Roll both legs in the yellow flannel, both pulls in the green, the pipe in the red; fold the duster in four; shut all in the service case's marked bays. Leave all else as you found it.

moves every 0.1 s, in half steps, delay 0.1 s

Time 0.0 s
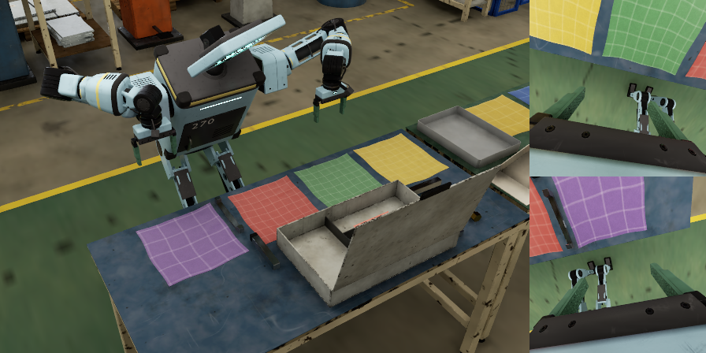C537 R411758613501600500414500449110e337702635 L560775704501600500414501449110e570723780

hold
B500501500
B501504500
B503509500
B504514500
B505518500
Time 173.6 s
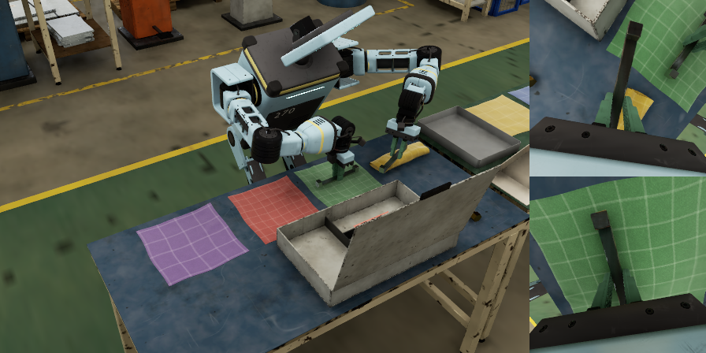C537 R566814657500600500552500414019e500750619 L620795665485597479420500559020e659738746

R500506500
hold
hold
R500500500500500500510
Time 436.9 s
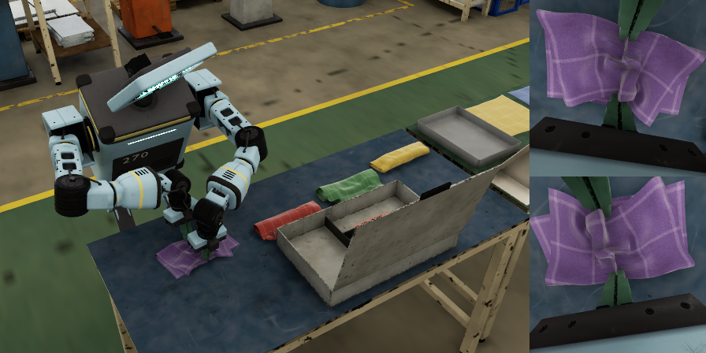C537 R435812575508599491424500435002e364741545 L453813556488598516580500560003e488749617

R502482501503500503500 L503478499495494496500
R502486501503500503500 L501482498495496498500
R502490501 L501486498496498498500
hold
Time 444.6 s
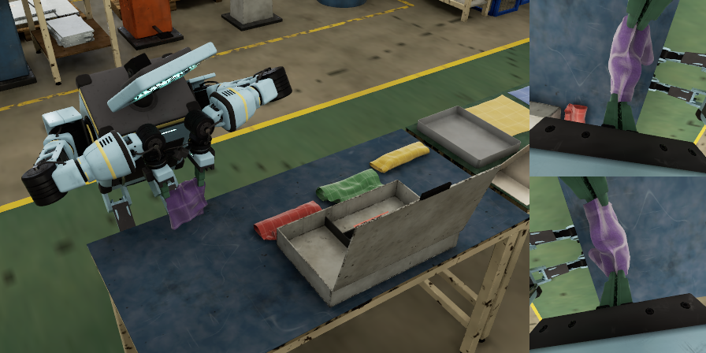C537 R422769577508600505552500414002e349730543 L447769592492600495449500586003e507710647

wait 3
B501501500
B502504500
B504508500
B506512500
B507516500
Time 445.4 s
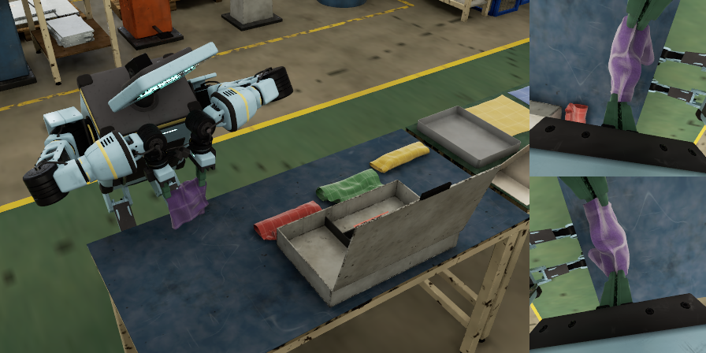C537 R423769577508600505552500414002e351730543 L449769592492600495449500586003e508710647

B509520500
B511523500
B513526500
B514528500
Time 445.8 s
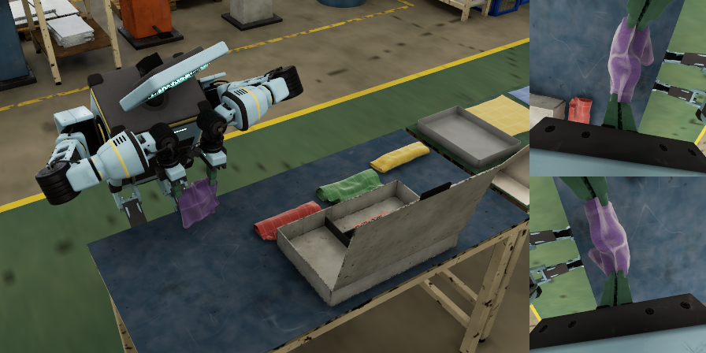C537 R434769578508600505552500414002e363730544 L460769593492600495449500586003e521710649

B515531500
B516533500
B517535500
B517536500
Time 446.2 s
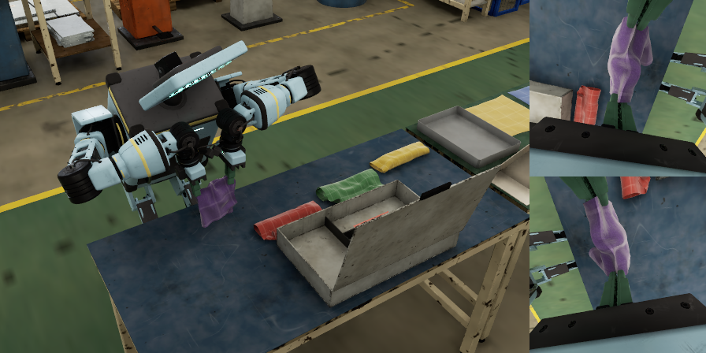C537 R448769579508600505552500414002e375730545 L473769594492600495449500586003e532710650

B518537500
B518538500
B518538500
B518538500
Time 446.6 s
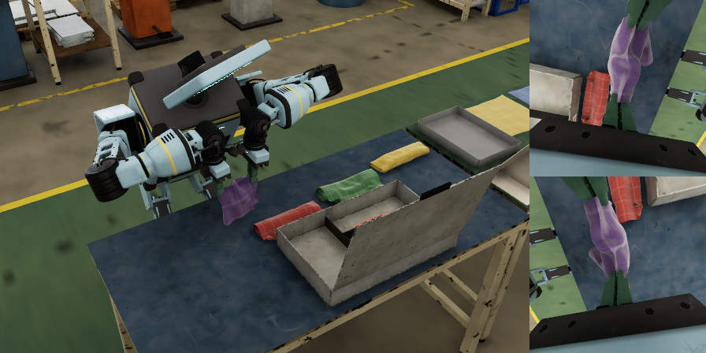C537 R466769581508600505552500414002e393730547 L491769596492600495449500586003e550710652

B518537500
R498500499 B518536500
B517534500
B516532500
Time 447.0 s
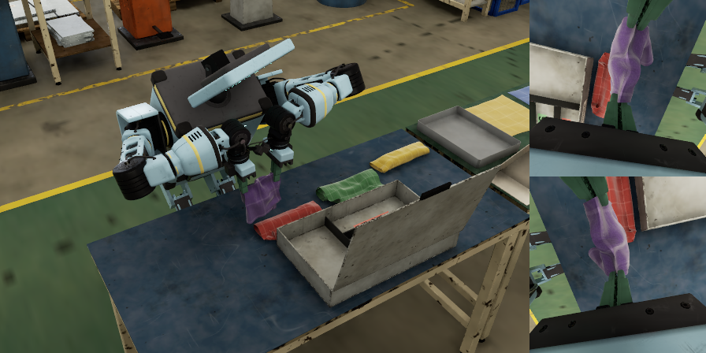C537 R486769583508600505552500414002e415730549 L511769598492600495449500586003e573710654

B514530500
B513528500
B512525500
B511522500
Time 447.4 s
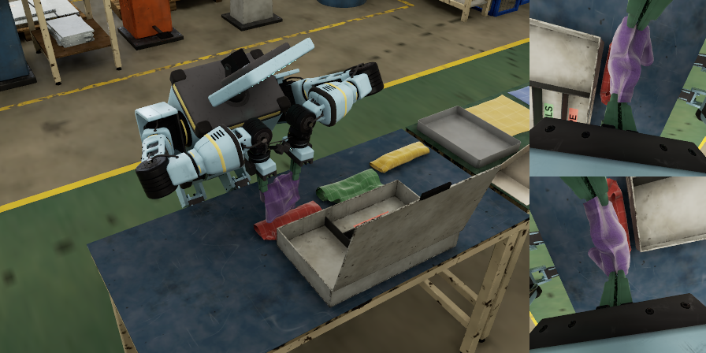C537 R499769584508600505552500414002e426730550 L524769599492600495449500586003e583710655

B509519500
B507515500
B505511500
B504507500
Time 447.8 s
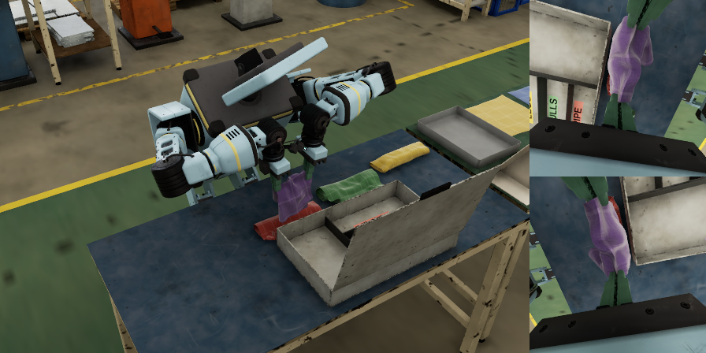C537 R508769585507600505552500414002e435730551 L534769600492600495449500586003e593710656

hold
hold
hold
hold
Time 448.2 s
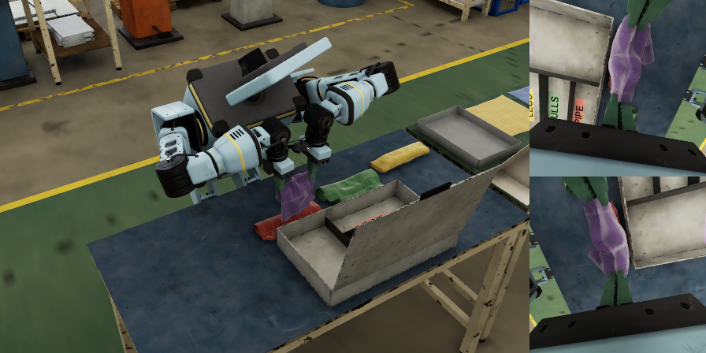C537 R510769585507600505552500414002e437730551 L536769600492600495449500586003e595710656

hold
hold
hold
hold
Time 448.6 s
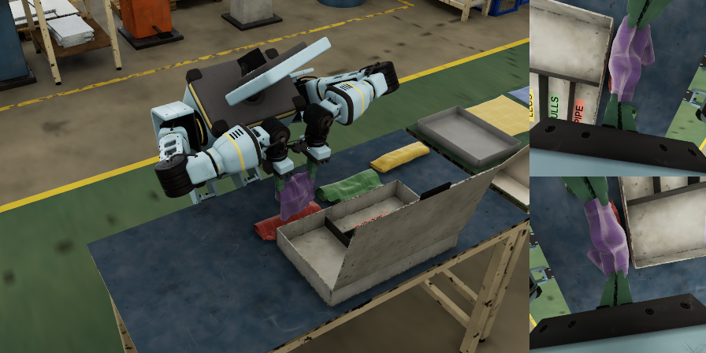C537 R510769585508600505552500414002e437730551 L535769600492600495449500586003e595710656

R500500500 L500500500
hold
hold
hold
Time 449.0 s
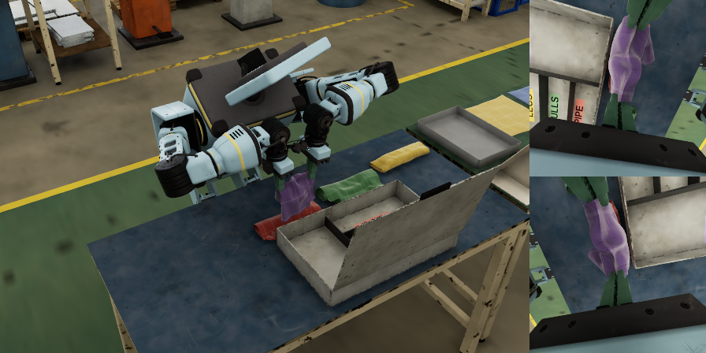C537 R510769585508600505552500414002e437730551 L535769600492600495449500586003e595710655

hold
hold
hold
hold
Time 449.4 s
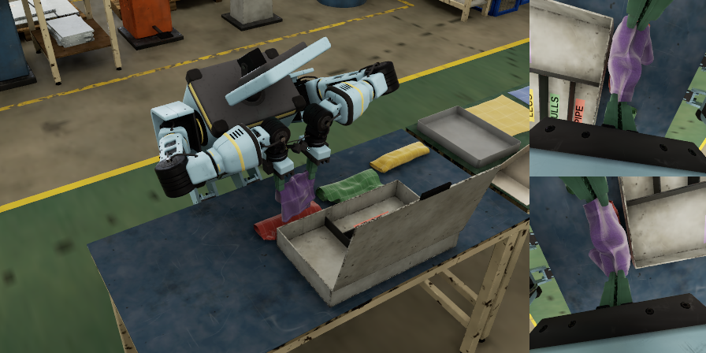C537 R510769585508600505552500414002e437730551 L535769600492600495449500586003e595710655

hold
hold
hold
hold
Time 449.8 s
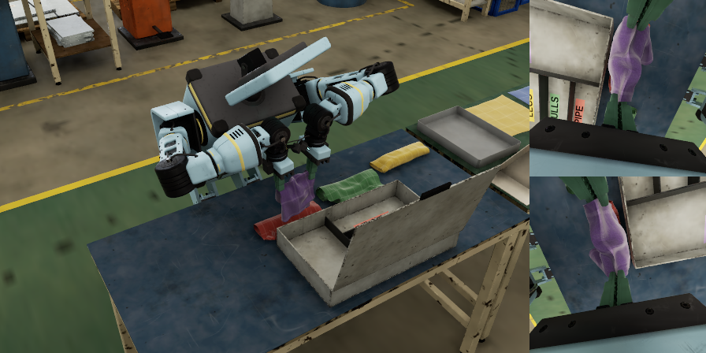C537 R510769585508600505552500414002e437730551 L535769600492600495449500586003e595710655

hold
hold
hold
hold
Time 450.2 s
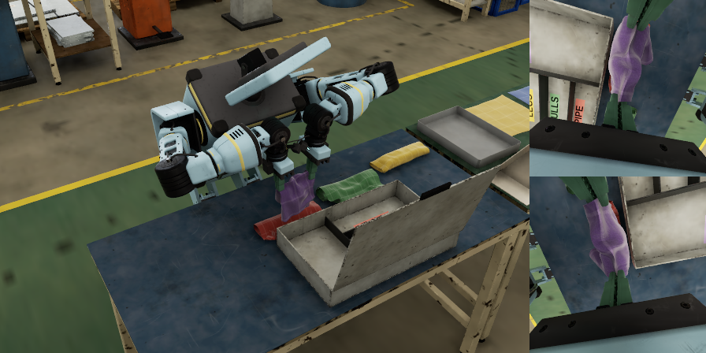C537 R510769585508600505552500414002e437730551 L535769600492600495449500586003e595710655

hold
hold
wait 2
R502504490 L503504493
R504510480 L508510482
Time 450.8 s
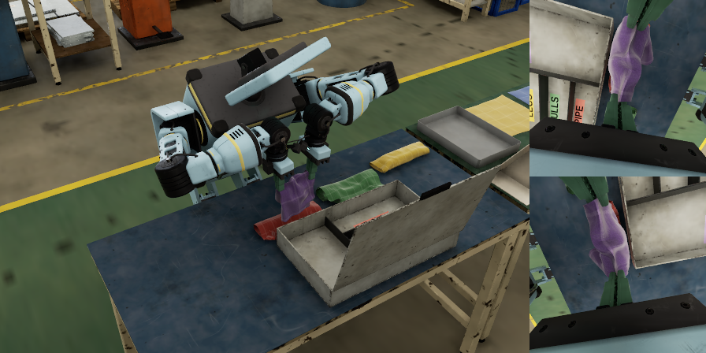C537 R510769585508600505552500415002e437730551 L535769600492600495449500586003e595710655

R510518467 L512518468
R514524458 L516524459
R518526455 L520526454
R520526454 L522526455501500498500e492514479
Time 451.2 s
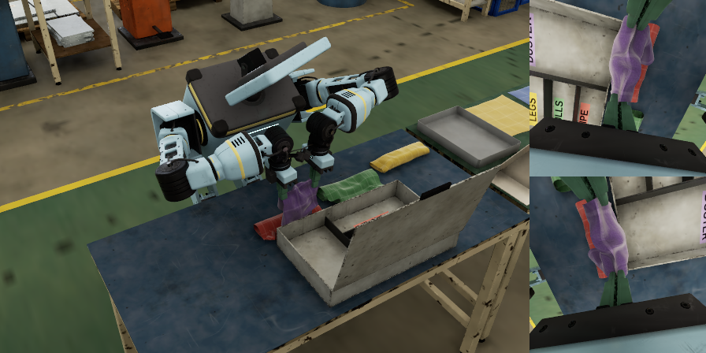C537 R513773577507600505552501415002e437733551 L538773593492600495449500586003e594713652

R524524456 L526524457
R526522457 L526520457
R525522459 L527522459
R524522460 L526522461
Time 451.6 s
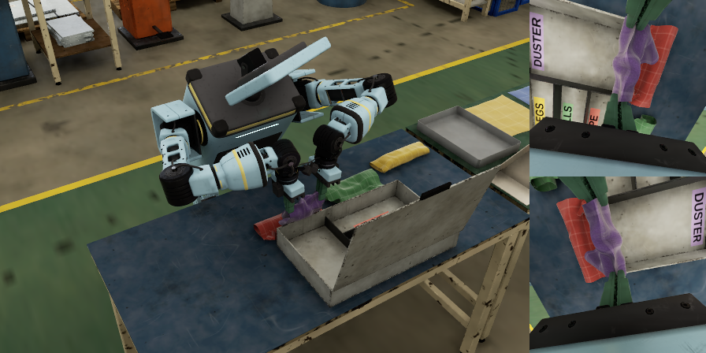C537 R519779567507600505552501415002e440737550 L544779582492600496449500586003e593718646

R522522466e514504502 L522522466
R517524472 L517524471
R515522476498500499500 L515524476
R514524478 L514524478e494510489
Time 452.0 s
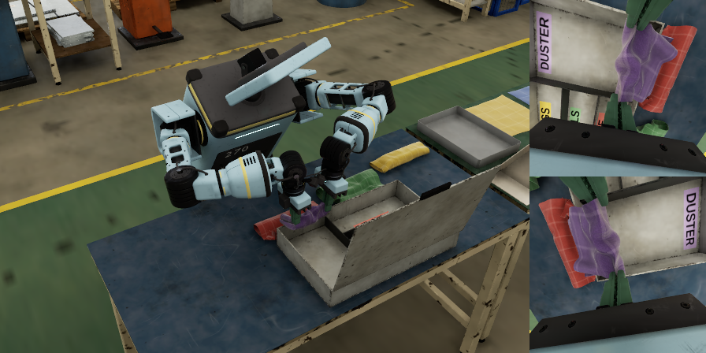C537 R523784560507600505552500414002e443739551 L548784576493600496449500586003e592723643

R513526480 L513526480e497512492
R512530477 L514530478e496516489
R515534476 L515534476e495520487
R516538474 L517536472e492522483
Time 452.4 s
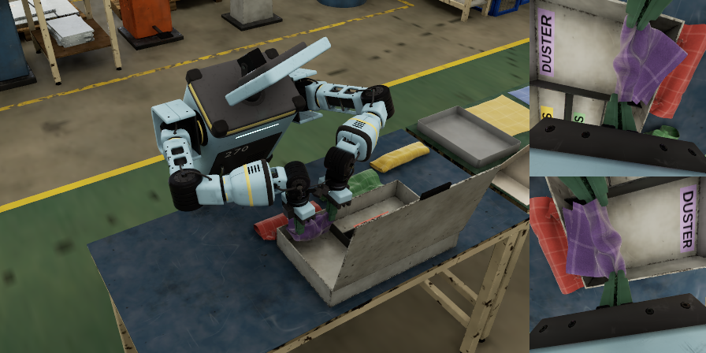C537 R526790555507600505552500414002e445743551 L551790571493600496449500586003e590726640

R516540474 L516540474
R514540473 L515540476
R512534477 L513536480
R510530483 L511528481
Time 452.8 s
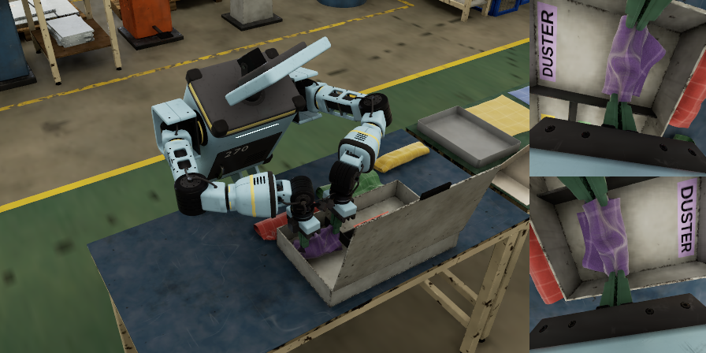C537 R529798550507600505552500414002e447746551 L554798566493600496448500586003e589731638

R508526486 L509524484
R508524486 L508524486
R509522484 L508522486
R510522483 L510522483
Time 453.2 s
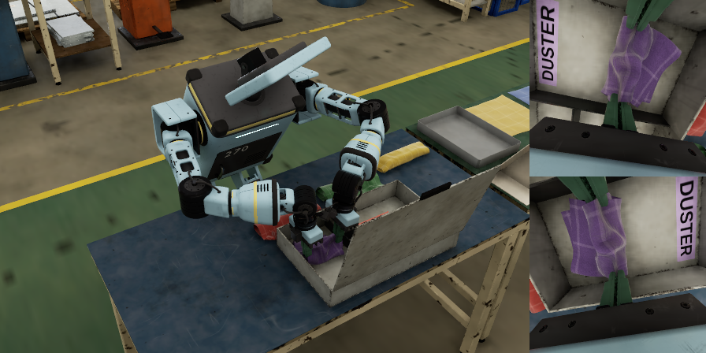C537 R531804547507600505552500414002e450750552 L557804562493600496448500586003e587736635

R512524479 L512524479
R516526474 L516524474
R517524472 L517522472e482514486
R517518472 L517520472
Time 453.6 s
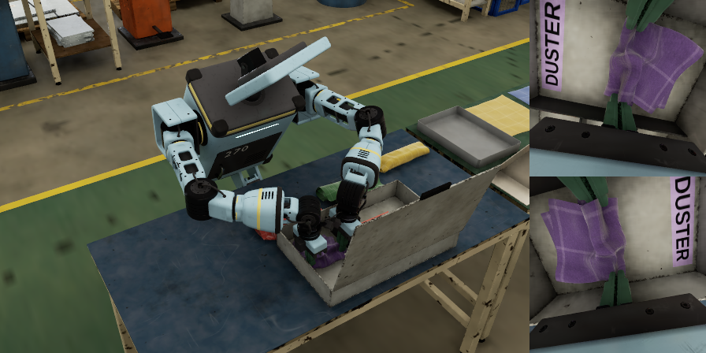C537 R534809542507600505552500414002e453752553 L559809558493600496448500586003e585739632

R515512476 L516514474
R514510478 L513510480
R511508481 L513506482
R510506483 L510506483
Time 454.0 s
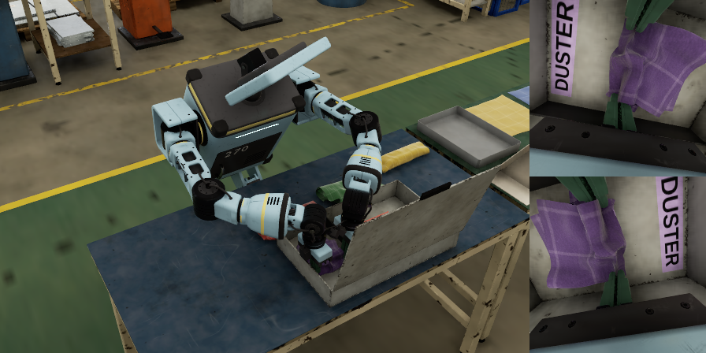C537 R537812537508600505552500414002e459754556 L563812552493600496448500586003e580743628

R508506486 L508506486500500500500
R504504491 L506504492
R502502495 L502502495
R501500498
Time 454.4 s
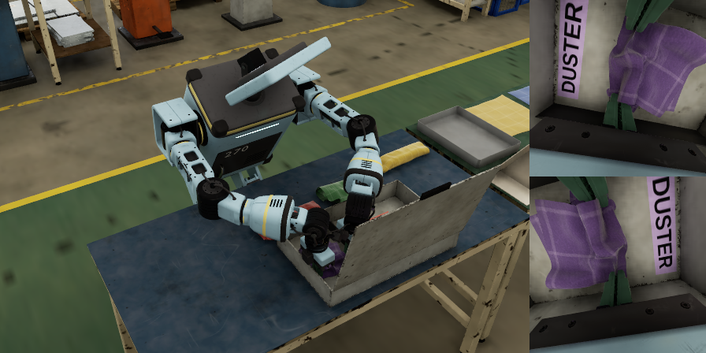C537 R539813534508600505552500414002e461755557 L564813550493600496449500586003e578745627

hold
hold
R501500498500500500510 L503500499500500500510
R502500496500500500516 L503500497498500499515
R504500495498500499500 L502500495
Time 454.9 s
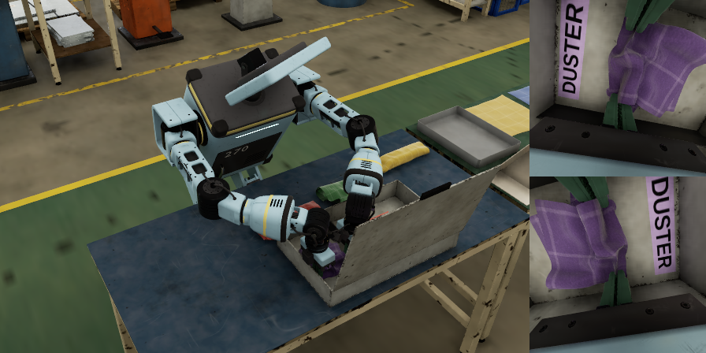C537 R539813534508600505552500414005e462755557 L564813550493600496449500586010e578745627

R506502492498500499507 L504500491498500499507
R507502490498500499500 L505500489
R507500490 L505500489498500499500
R508500488496500498500 L508500488
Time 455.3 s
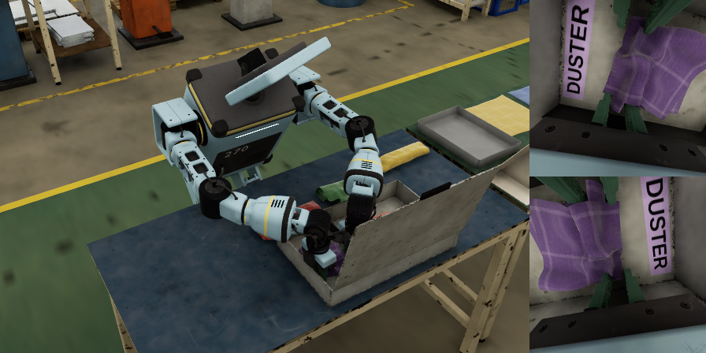C537 R540813532508600504552499414025e464755558 L566813548493600494449501586025e577746626

R508500486 L508500488496500498500
R508498486496500498500 L508500486497500497500
R509496484495500496500 L511498485495500496500
R509496484495500496500 L508496486495500498500
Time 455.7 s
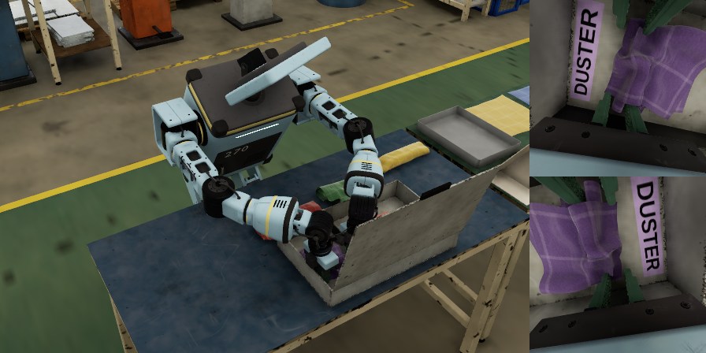C537 R542812530509600501552496414025e465754559 L567812545495600492449504586025e575746625

R508496488496500498503 L508494488495500498503
R506492492495500498500e503488499 L505492489496500498500
R505486493495500498500 L503486493496500498500
R502480495497500497500 L502480495495500496500
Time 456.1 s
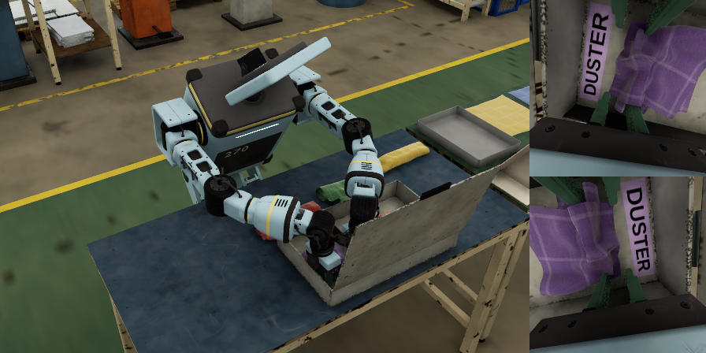C537 R543811527512599497552492415028e466753559 L569811542496599489449508586028e574745624

R501476498497500497500 L503476497
R499468502 L499468502498500499500e507474505
R494462508500500500504 L494462508500500500505
R491454516 L490456517500500500500
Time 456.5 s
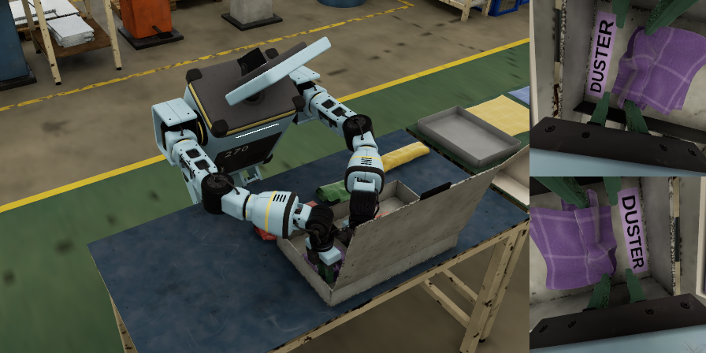C537 R543805527513599496551489415029e464750558 L569805542498599487449511585028e576740626

R487448520500500500503 L488450521500500500505
R486450522 L488448523
R486454522e477468492 L488454523
R490466517e485472495 L489466519
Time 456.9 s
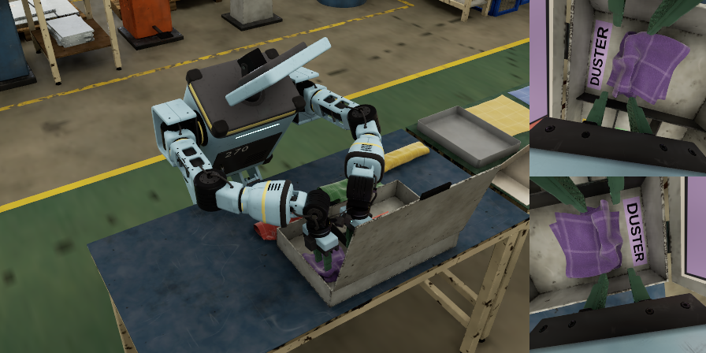C537 R541795531513599496551489415035e460746556 L566795546498599486449511585035e579735629

R492476512e493484497 L492478512
Re495500498 L496492505
hold
R500500500 L500500500
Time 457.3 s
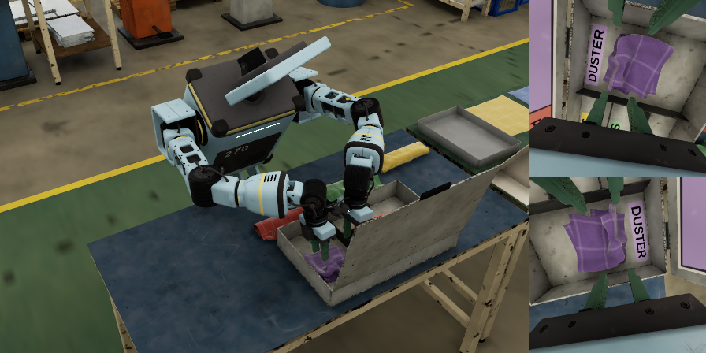C537 R539790533513599496551489415035e457742555 L565790549498599487449511585035e581731631

hold
hold
hold
R504510495502500501500 L501508494502500501500
